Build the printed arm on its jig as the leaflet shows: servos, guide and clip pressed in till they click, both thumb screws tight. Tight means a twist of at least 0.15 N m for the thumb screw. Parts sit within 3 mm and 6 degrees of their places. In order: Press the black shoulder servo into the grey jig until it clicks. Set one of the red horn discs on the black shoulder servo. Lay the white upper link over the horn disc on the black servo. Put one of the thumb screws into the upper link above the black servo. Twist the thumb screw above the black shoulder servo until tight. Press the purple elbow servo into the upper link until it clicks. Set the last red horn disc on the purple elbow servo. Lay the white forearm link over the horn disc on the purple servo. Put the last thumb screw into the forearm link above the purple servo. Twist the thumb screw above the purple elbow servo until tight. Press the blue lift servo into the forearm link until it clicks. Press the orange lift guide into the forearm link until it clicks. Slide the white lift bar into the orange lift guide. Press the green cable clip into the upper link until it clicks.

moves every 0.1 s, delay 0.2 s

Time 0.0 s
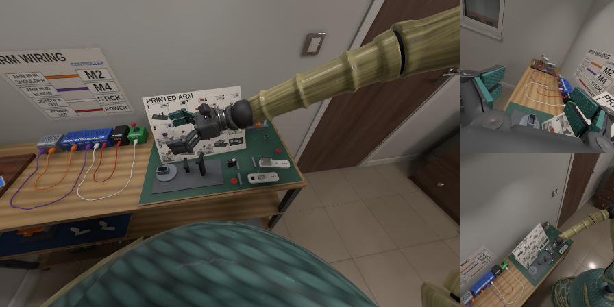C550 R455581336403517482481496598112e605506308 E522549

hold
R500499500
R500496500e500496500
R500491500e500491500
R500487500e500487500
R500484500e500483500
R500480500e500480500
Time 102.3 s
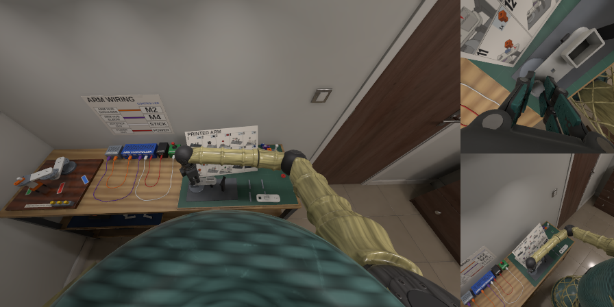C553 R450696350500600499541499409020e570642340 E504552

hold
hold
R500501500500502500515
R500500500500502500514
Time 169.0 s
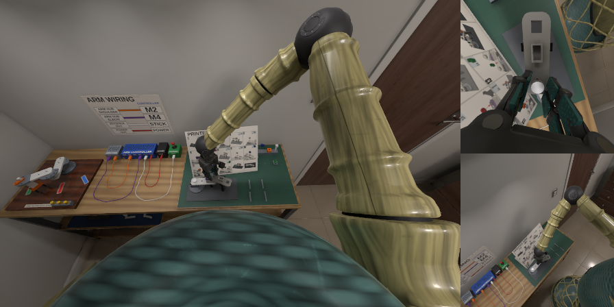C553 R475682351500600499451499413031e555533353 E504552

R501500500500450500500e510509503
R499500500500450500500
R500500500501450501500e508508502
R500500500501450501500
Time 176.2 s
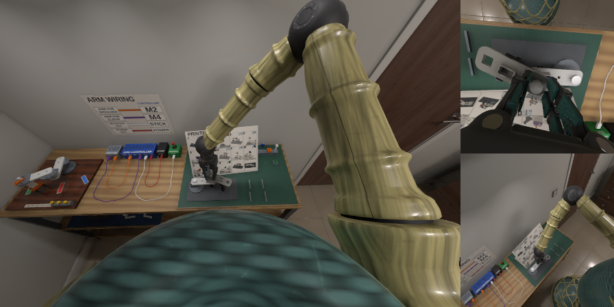C553 R475682351500600499400500500031e550530352 E504552

R499500500501448501500e514512504
R500500500501448501500
R500500500500449500500e509508503
R500500500500449500500e509509503
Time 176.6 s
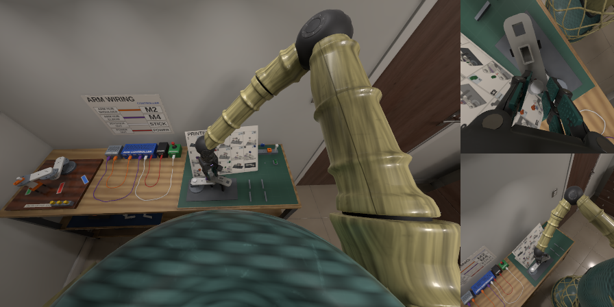C553 R475682351499600499429499430031e556534353 E504552

R500500500500449501500e511510503
R500500499500449501500
R500500500500449500500e506507502
R500500500501449500500
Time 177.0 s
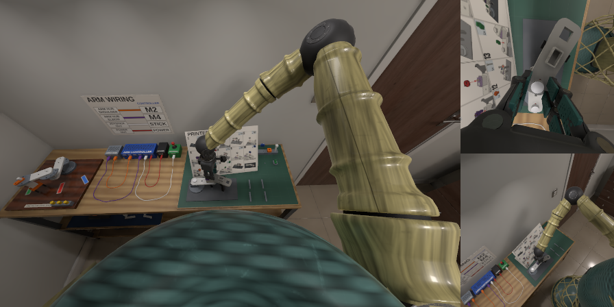C553 R475682351499600498499498400031e560538354 E504552

R500500500500449501500e508508502
R500500500500449501500
R500500500500449501500e505506501
R500500499500449501500e505507501
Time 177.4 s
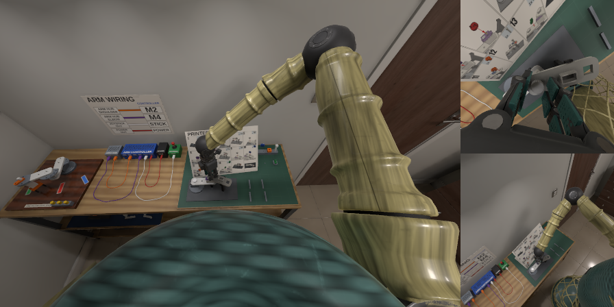C553 R475682351500600498569499428031e563541355 E504552

R499500499500449501500e505506501
R500500500501449501500e504505501
R500500500501449500500e503504501
R500500500500449500500
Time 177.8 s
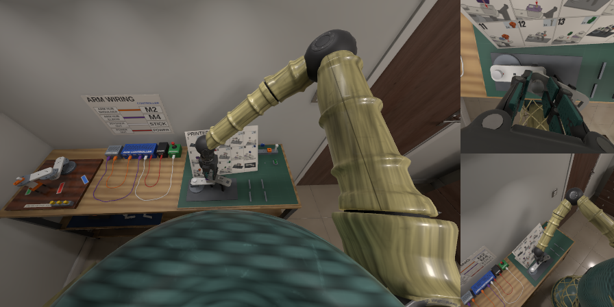C553 R475682351500600498600500498031e565543355 E504552

R500500500500449501500e505505501
R500500500500449501500
R500500500500449500500e503504501
R500500500500449500500
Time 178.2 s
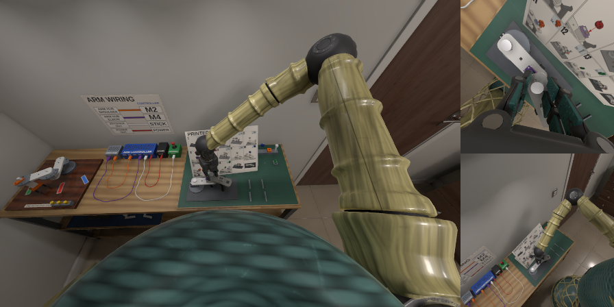C553 R475682351500600498573501569031e566544356 E504552

R500500500500452501500e502502500
R499500500500470501500
hold
hold
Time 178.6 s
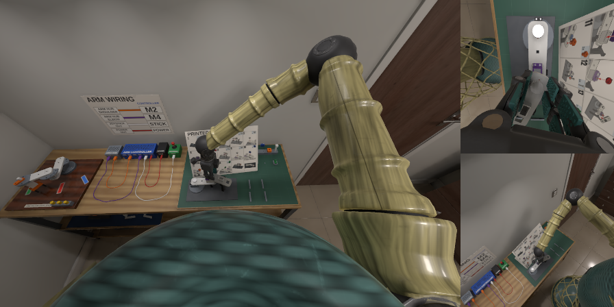C553 R475682351500600498517502599031e567545356 E504552

R500500500500500500486
hold
hold
hold
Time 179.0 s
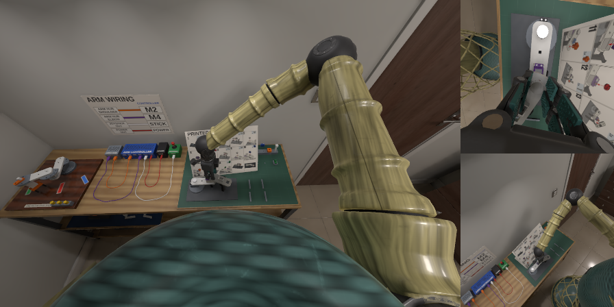C553 R475682351500600498516502599020e567545356 E504552

R500499500500504500500e501502500
R500500500500521500496e500501500
R500500499500539499500e498499500
R500500499500548499500e497498500
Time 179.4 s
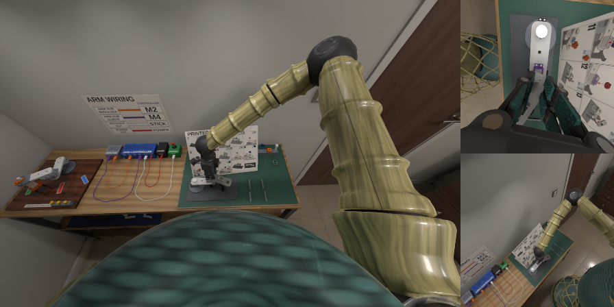C553 R475682351500600498529502596020e567545356 E504552

R500501500500550499500
R500501500500550499500e497499500
R499501500500549499500
R500502500500549499500e496499500
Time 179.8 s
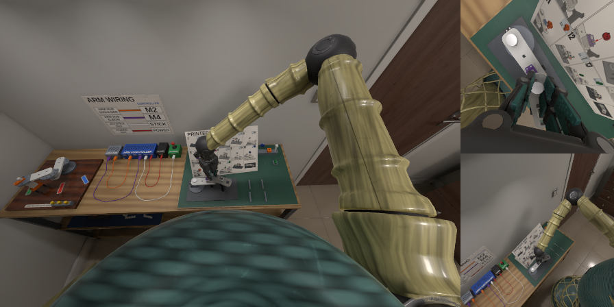C553 R475682351500600498586501551020e566545356 E504552

R500502500500549499500
R500502500500550499500e495497499
R499502500500550499500
R500502500500550499500e497499500
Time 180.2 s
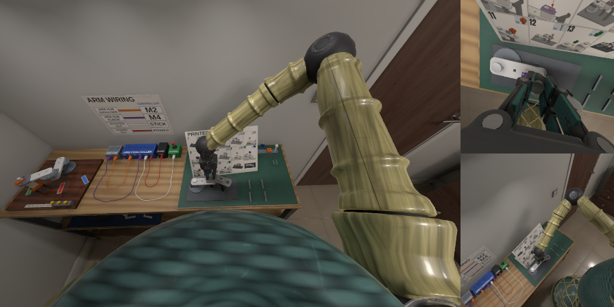C553 R475682351500600499598500479020e564543356 E504552

R499502500499549500500e492494499
R499502500499549500500
R499502500500550499500
R499502500500552499500e489492498
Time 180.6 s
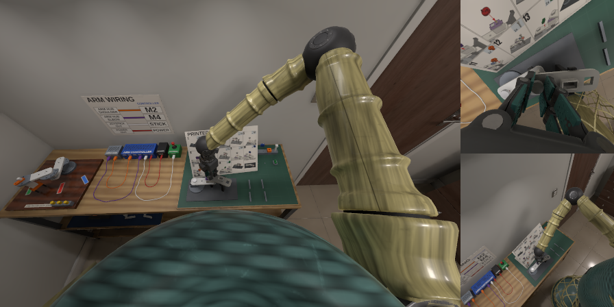C553 R475682351499600498557499418020e560539355 E504552

R500502500499552499500
R500502500499552499500e490494498
R499502500500552499500e490494498
R499502500500552499500
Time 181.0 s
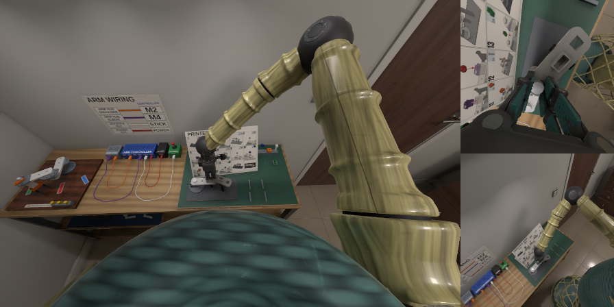C553 R475682351499600499482499402020e556535354 E504552

R499502500499552500500e488492497
R499502500499552499500e488492497
R499502500499552499500
R499502500500552500500e484489495
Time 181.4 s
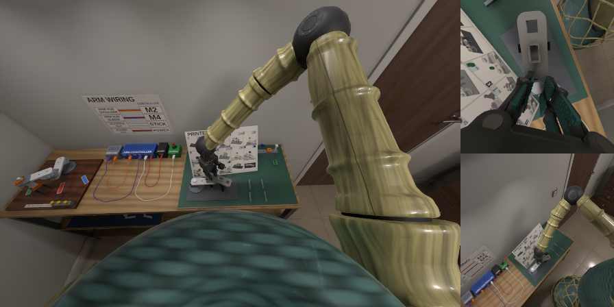C553 R475682351500600499417499444020e551531352 E504552

R499502499500552499500
R499502500500552499500e480489493
R499502500499552499500
R499502499499553500500e476487491
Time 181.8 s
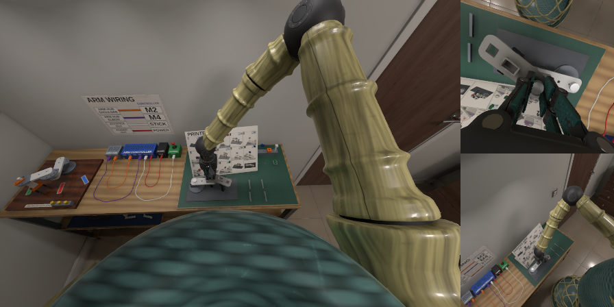C553 R475682351500600499402500519020e543525349 E504552

R499502499500554499500e470485489
R499502499500554499500
R499502499500547499500e471487487
R499502500500527499500
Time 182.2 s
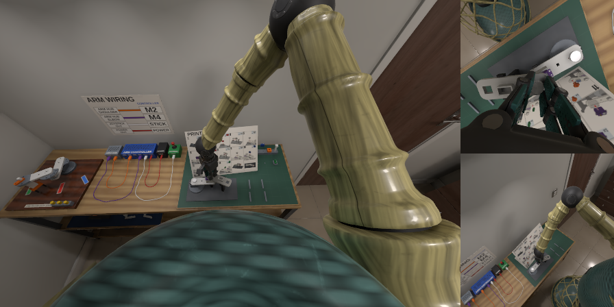C553 R475682351500600499446501584020e532518345 E504552

R499502500500509500500
hold
hold
R499501500
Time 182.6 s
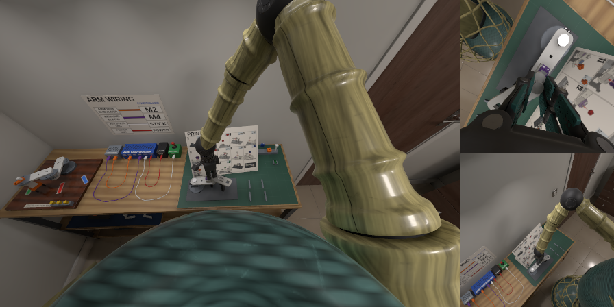C553 R475682351500600499469501595020e527516342 E504552

R499500500500499500514
R499499500500499500511
R499499499500496500500
R500499499500477501500
